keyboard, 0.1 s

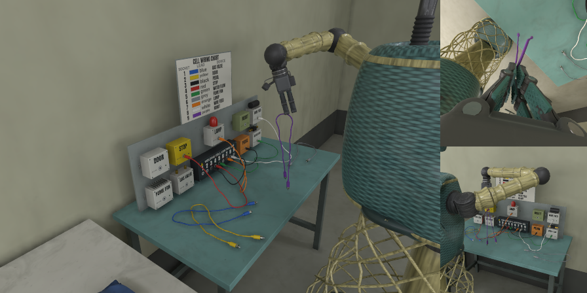R 281 338 1151, 29 95 -6, 17 2 99, 4. Base. Camera 775, -1 40 92, 100 3 0

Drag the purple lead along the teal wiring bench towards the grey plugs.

> d9 f8 w16 q1 x4
